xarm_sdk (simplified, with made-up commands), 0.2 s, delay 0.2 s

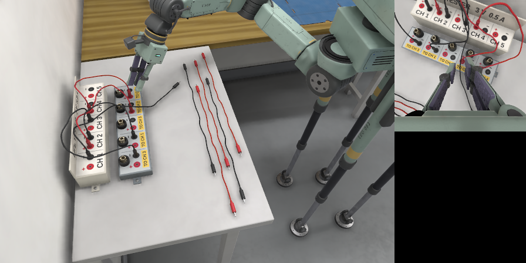R 831 -30 139, 45 24 -86, 46 -89 0, 20. Base. Camera 728 667 772, -7 -61 -79, -99 12 0
arm.set_servo_cartesian([831.0, -30.0, 139.2, -179.8, -30.7, 27.4])
arm.set_gripper_position(141)
base.move(0.0, 0.0, 0.0)

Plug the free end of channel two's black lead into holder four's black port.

arm.set_servo_cartesian([758.4, -102.0, 106.7, -179.8, -12.6, 39.7])
base.move(0.0, 0.1, 0.0)
